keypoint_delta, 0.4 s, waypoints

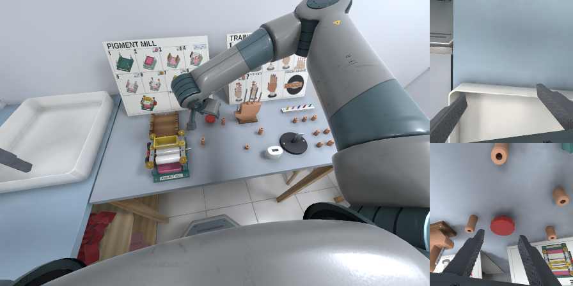R -21 444 472, 20 82 54, -94 -1 35, 62. L -574 353 143, 1 100 0, -92 1 -38, 128. Camera 500, 0 82 58, 100 0 0

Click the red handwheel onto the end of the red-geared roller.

R500530502501501497501502497 L500500500500500500500500500
